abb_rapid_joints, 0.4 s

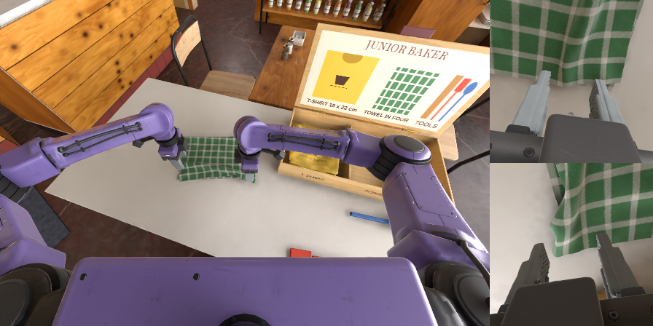R joints 73 24 91 104 -73 -106 23, 424 -15 47, 0 0 -100, 100 0 0, 54. L joints 80 58 86 110 -71 -95 -8, 468 232 50, 0 0 -100, -100 0 0, 44. Torso joints 701. Base. Head 0 60. Camera 116 0 640, 50 0 -87, 0 -100 0
T_ROB_R: MoveAbsJ [72.8,24.4,91.3,103.5,-72.9,-106.4,23.2], vmax, fine, tool0;
T_ROB_R: g_MoveTo 53.6;
T_ROB_L: MoveAbsJ [79.8,58.1,85.8,109.8,-70.8,-95.3,-8.4], vmax, fine, tool0;
T_ROB_L: g_MoveTo 44.4;
Set_torso [700.7];
Set_base [0.0,0.0,0.0];
Set_head [0.0,60.3];

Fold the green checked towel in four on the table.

T_ROB_R: MoveAbsJ [69.7,22.4,90.3,102.5,-77.6,-104.6,23.8], vmax, fine, tool0;
T_ROB_L: MoveAbsJ [77.3,56.3,84.5,108.7,-74.8,-91.8,-8.4], vmax, fine, tool0;
Set_head [0.0,60.1];
